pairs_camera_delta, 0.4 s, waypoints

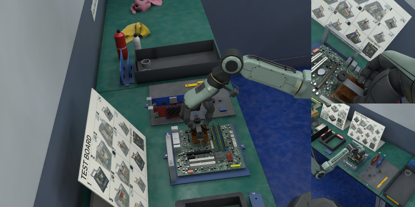R 157 69 1383, 12 78 61, -99 13 4, 30, tips 19 32 149, 31 80 150, 8 81 150, -13 48 80. Base. Camera 991, -12 -79 -61

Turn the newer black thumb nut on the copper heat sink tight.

position x=-7 y=-28 z=+37 rotation rx=-0.2 ry=+0.0 rz=+0.0 grip=-1 thumb thumb_x=+0 thumb_y=+0 thumb_z=+0 index index_x=+0 index_y=+1 index_z=+0 middle middle_x=-1 middle_y=-1 middle_z=+0 ring ring_x=+0 ring_y=+0 ring_z=+0 | base forward=+0 left=+0 turn_left=+0.0
